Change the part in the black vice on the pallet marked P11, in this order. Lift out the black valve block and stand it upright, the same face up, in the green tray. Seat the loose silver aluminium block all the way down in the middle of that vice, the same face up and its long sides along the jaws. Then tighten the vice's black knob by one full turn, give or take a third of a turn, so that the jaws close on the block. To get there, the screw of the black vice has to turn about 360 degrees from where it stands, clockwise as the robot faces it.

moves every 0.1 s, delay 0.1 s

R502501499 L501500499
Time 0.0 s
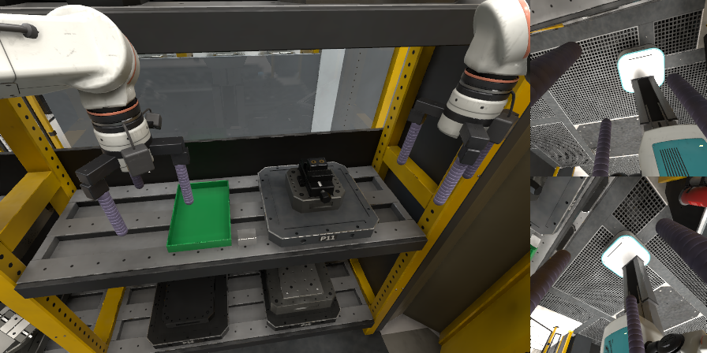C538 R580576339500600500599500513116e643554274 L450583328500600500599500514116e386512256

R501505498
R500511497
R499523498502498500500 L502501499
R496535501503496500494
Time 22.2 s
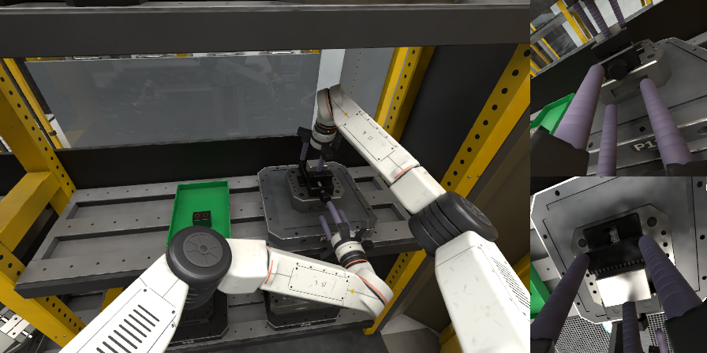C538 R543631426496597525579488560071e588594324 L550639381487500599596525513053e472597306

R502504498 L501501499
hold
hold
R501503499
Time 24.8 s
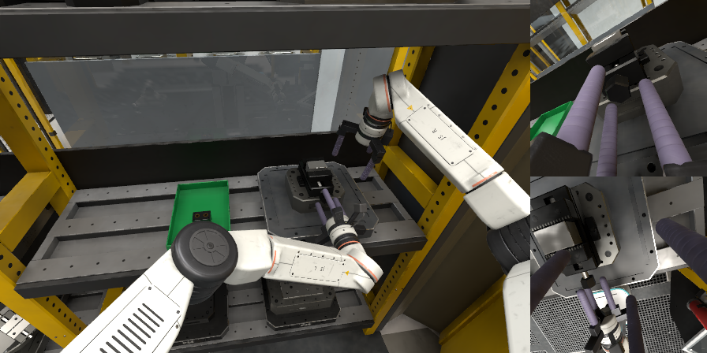C538 R572616408496596526579487559116e618590309 L548638394487500599596526513050e475593306

R508501496
hold
R501500499
L502500499500500500460
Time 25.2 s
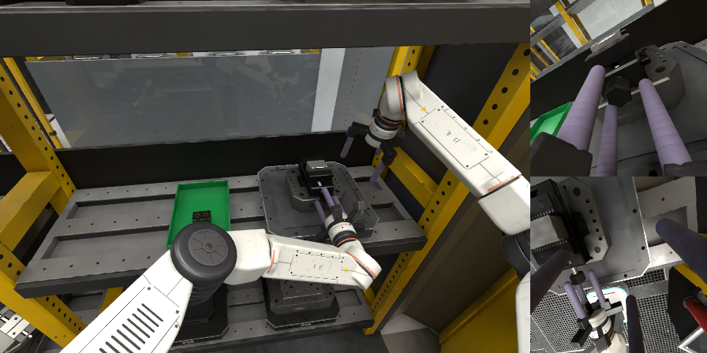C538 R577615406496597526579487559116e621589307 L548638395487500599596526513050e474594306

L502500499500500500460
L501501499500500500460
hold
R501501499 L501501499500500501469
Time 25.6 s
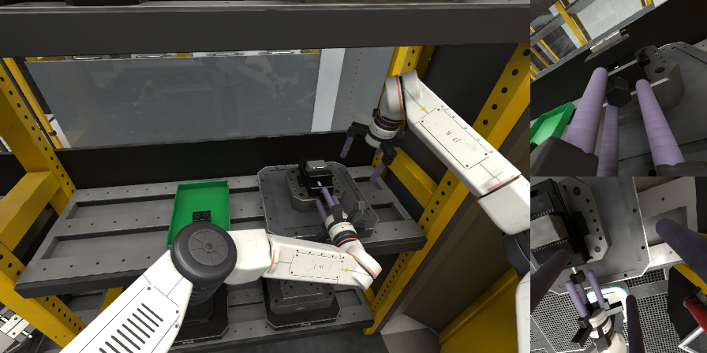C538 R576615406496597525579487560116e621589307 L548638395487500599596526513031e474594306

hold
hold
hold
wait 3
L502499500499500514500e497499501
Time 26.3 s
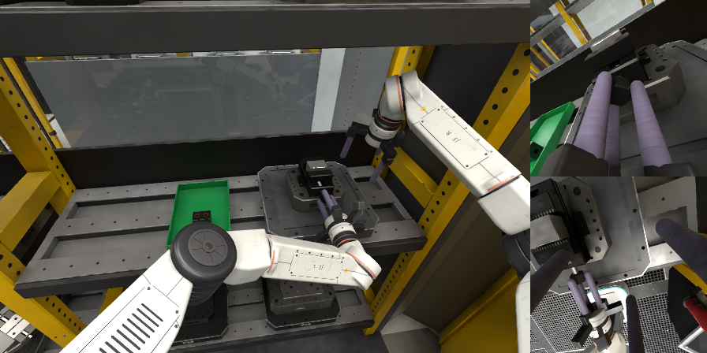C538 R576615406496597525579487560116e621589307 L548638395487500599596527513029e474594306

L502499500497501528500e496498502
L502499500496501536500e496498502
L502499500495501539500e495498502
L502499499495501540500e497498503
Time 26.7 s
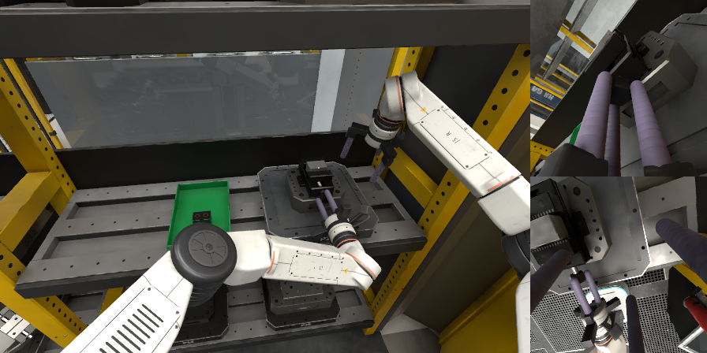C538 R577616406496597525579487559116e621590307 L548639395487500599576564510029e474594306

L502499499495501541500e497497503
L502499499495501541500e495498502
L502499499495501540500e497498502
L502499500495501540500e496498502
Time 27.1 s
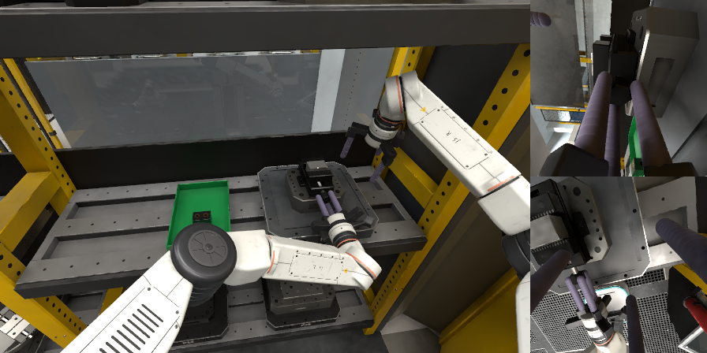C538 R576616406496597525579487560116e621590307 L548639395486500599525597503029e474595305

L502499500495501540500e495498502
L502499500495501540500e495497502
L502499500495501540500e497497503
L502499499495501540500e496497503
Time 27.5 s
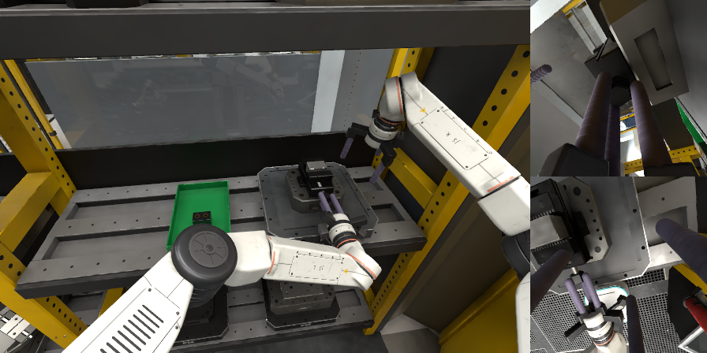C538 R577616406496597525579487560116e621589307 L548639395486500599465594495029e475595305

L502499499495501540500e494498502
L502499499495501540500e496498502
L502499499495501541500e496497502
L502499500495501541500e494498502
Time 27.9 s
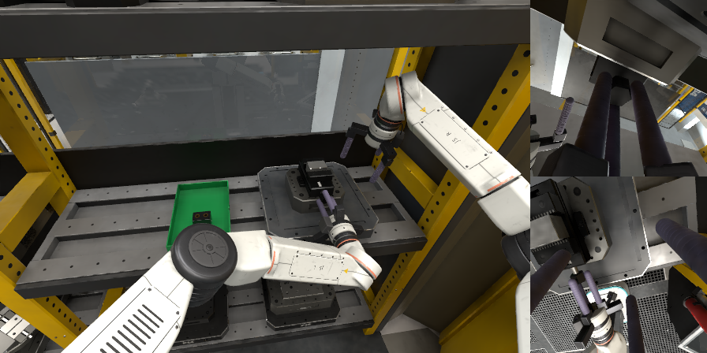C538 R576616406496597525579487560116e621589307 L548638395486500599418556488029e475594305

L502499500495501540500e494498502
L502499500495501540500e495497502
L502499499495501540500e497497503
L502499499495501540500e496497503
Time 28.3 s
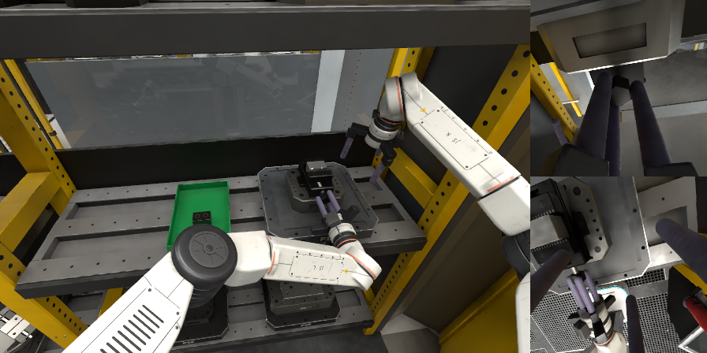C538 R576616406496597525579487560116e621590307 L548639395486500599401497486029e475595305

L502499499495501540500e494497502
L502499500495501540500e495497502
L502499500495501540500e495497502
L502499500495501540500e494497502
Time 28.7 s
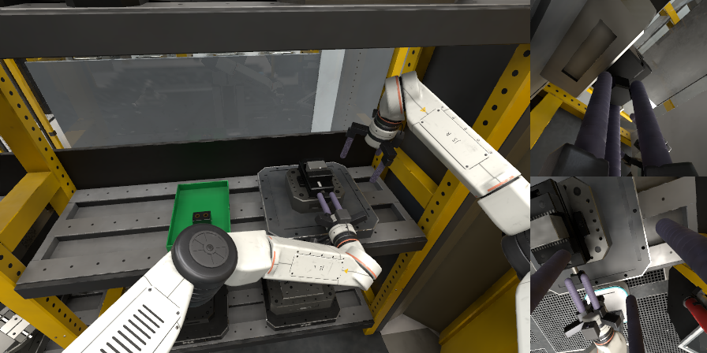C538 R576616406496597525579487560116e621589307 L548638395486500599421440489029e475594305

L502499499495501540500e495497502
L502499499495501540500e496498503
L502499499495501539500e495497503
L502499500496501534500e494497502
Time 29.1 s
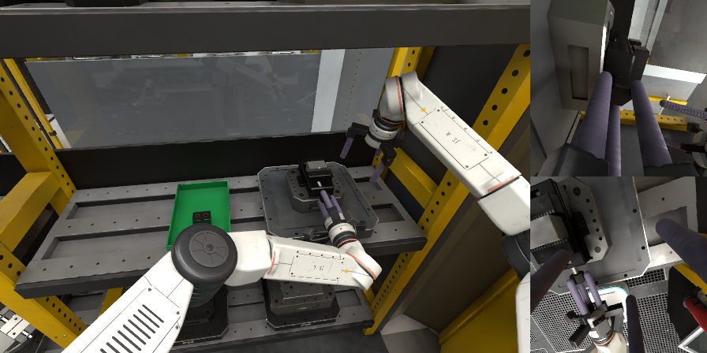C538 R577616406496597525579487560116e621589307 L548638395486500599469405496029e475594305

L502499500497501526517e495497502
L502499500498501514500
L502499500500501505500
hold
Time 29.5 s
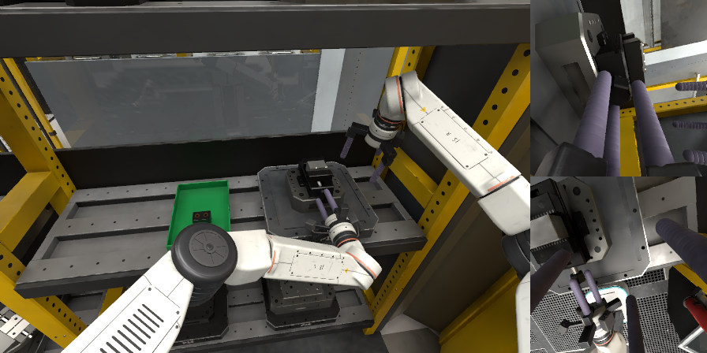C538 R576616406496597525579487560116e621589307 L548637395487500599500400500041e475594305

L501503499500501498500
L501502499501500485500
L501502499503500472500e491511502
L501502499505500462500
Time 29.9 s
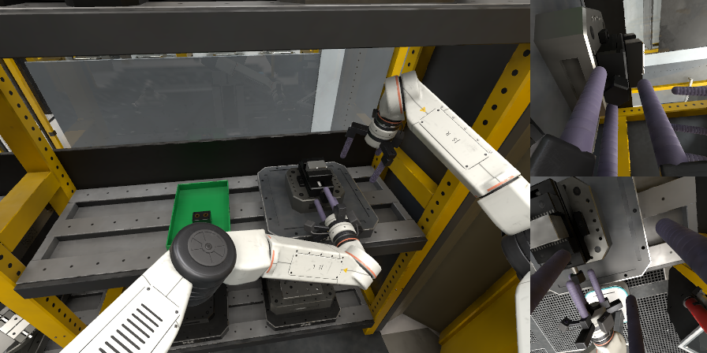C538 R576616406496597525579487560116e621589307 L548638395487500599485401498046e474594306

L501501499506500456500e488518500
L502500499507500454500
L501501499507500453500e489520498
L502501499507500454500
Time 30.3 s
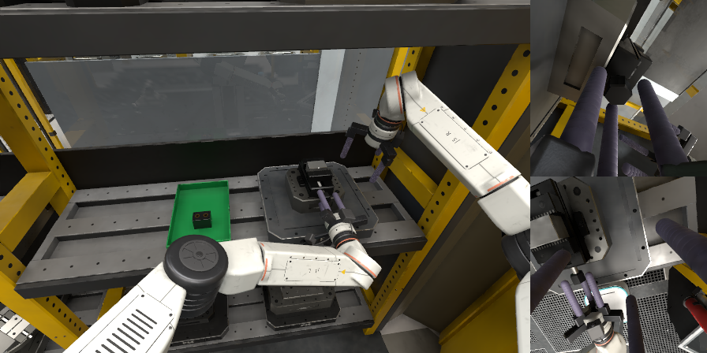C538 R576616406496597525579487560116e621589307 L548638395487500599427432491046e471602305

L501501499506500458500e490518497
L501500499506500461500
L501501499506500461500e494507499
L502501500506500461500e495501500
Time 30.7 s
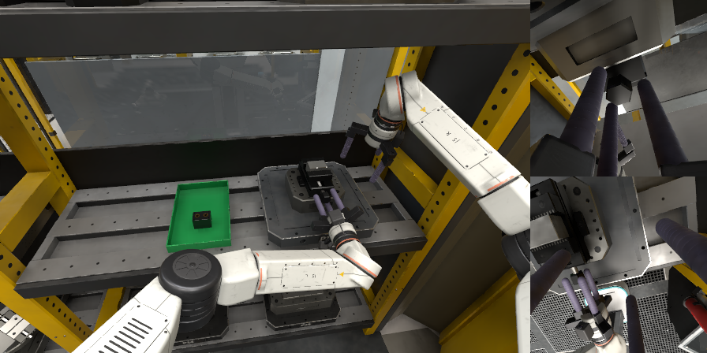C538 R576616406496597525579487560116e621589307 L548638395487500599401491487046e469610303

L502501500505500463500
L501501499504500468500
L501501499504500475500
L501500499503500487500
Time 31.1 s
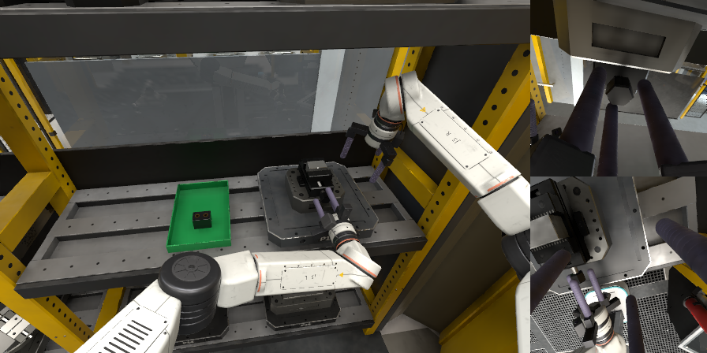C538 R576616406496597525579487560116e621590307 L548638395487500599410543488046e468611303

hold
L501501500500500500500
L501501500500500500460
L501500499500500500460
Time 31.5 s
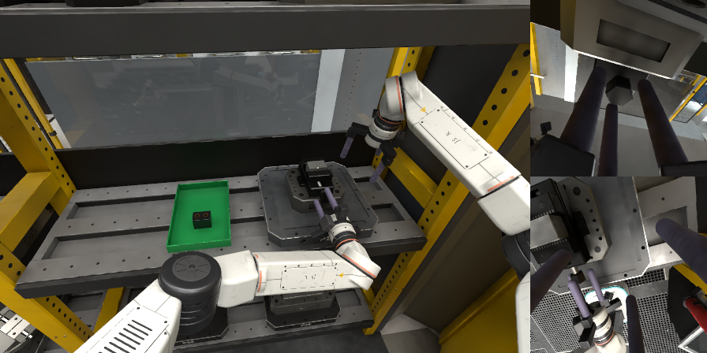C538 R576616406496597525579487560116e621590307 L548638395487500599414550489046e468611303

L502500499500500500460
L502501499500500500465
hold
hold
L502500499500500504500e498491504
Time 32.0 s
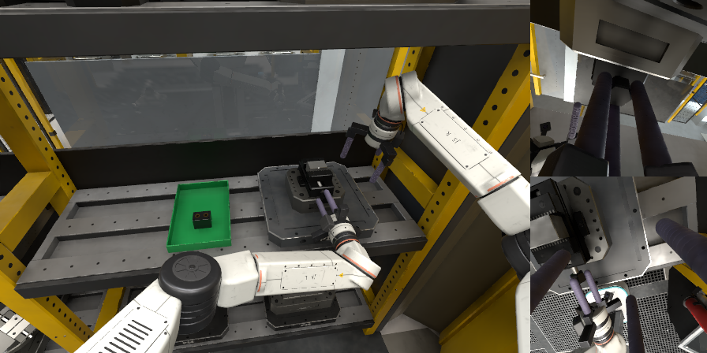C538 R577616406496597525579487560116e621589307 L548638395487500599414550489029e468611303

L502500499498500516500e502476508
L502500499496500530500
L502500499495500540500
L502500499494501544500
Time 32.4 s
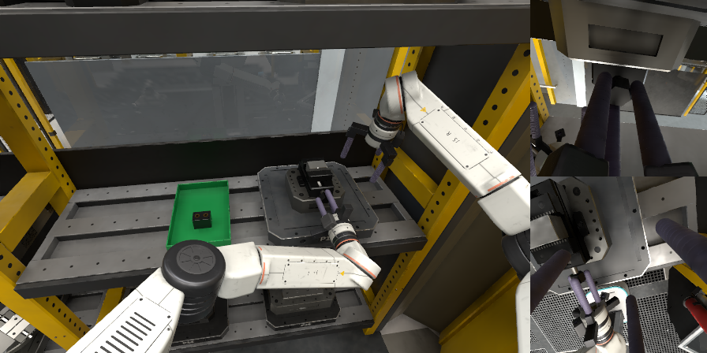C538 R577616406496597525579487559116e621589307 L548638395487500599405528487029e470604305

L502500499494501544500e503481504
L502500499494501543500
L502500499495501542500e503486503
L502500499495501541500e499494503
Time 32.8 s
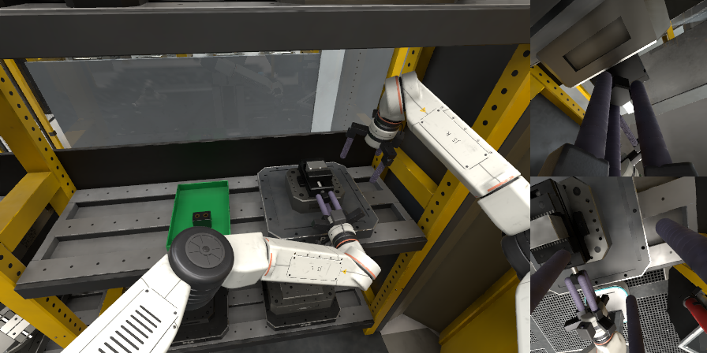C538 R576616406496597525579487560116e621590307 L548639395487500599408463488029e474596305

L502500499495501540500e496498502
L502500499495501539500e497498502
L502500499495501539500e495498502
L502500499495501539500e496499503
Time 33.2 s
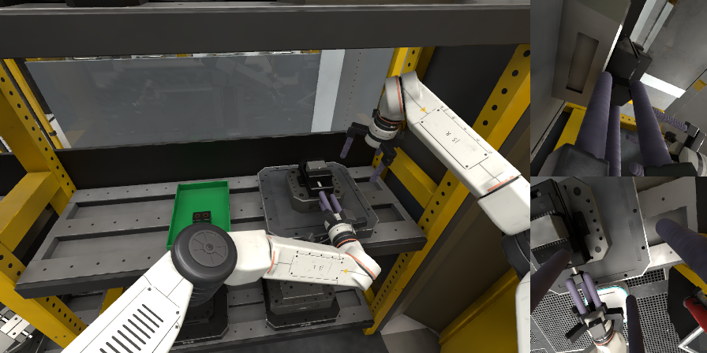C538 R576616406496597525579487560116e621589307 L548638395487500599446416493029e475594306

L502500499496501535500e496497502
L502500499497501528500e496498502
L502500499498501517500
hold
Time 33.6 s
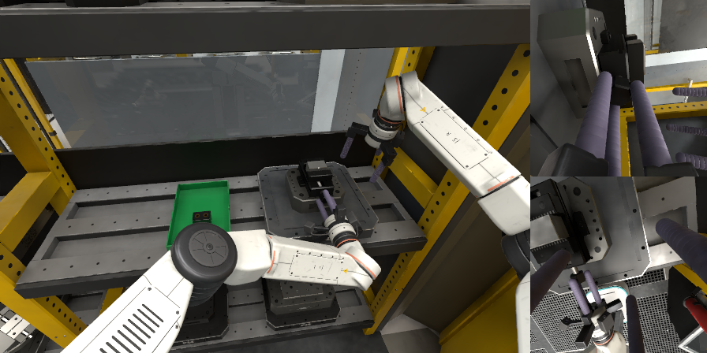C538 R577616406496597525579487559116e621589307 L548638395487500599495400499029e475594305

L502500499500501502500
hold
hold
L502500499500500500523
hold
